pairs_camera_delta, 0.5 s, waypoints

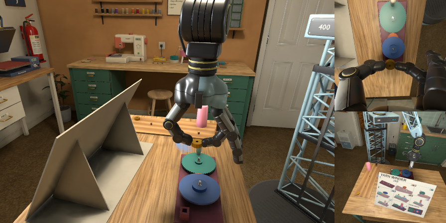R 73 79 515, 0 91 40, 98 9 -19, 20, tips 0 -23 157, 30 99 175, 0 21 160, -30 95 176. Camera 463, 2 -91 -40

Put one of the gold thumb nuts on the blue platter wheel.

position x=+17 y=+87 z=+26 rotation rx=+0.1 ry=-15.0 rz=-6.5 grip=-15 thumb thumb_x=+0 thumb_y=+4 thumb_z=-1 index index_x=+0 index_y=-4 index_z=+1 middle middle_x=+0 middle_y=-8 middle_z=-4
